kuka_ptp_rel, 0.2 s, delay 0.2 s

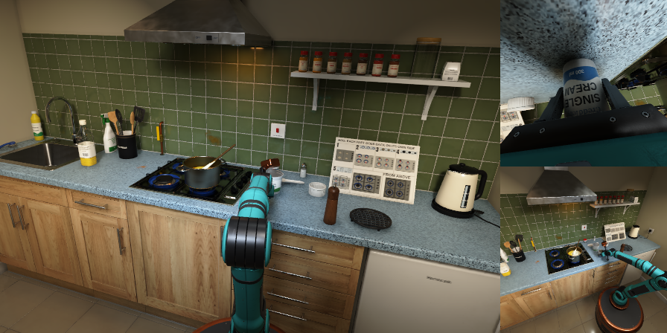R joints -31 -29 132 1 27 -1, 455 242 48, 65 40 -65, -53 85 0, 66. Base. Camera -687 -526 720, 75 56 -36, 60 -80 3

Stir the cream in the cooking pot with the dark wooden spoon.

GRIP(88.0)
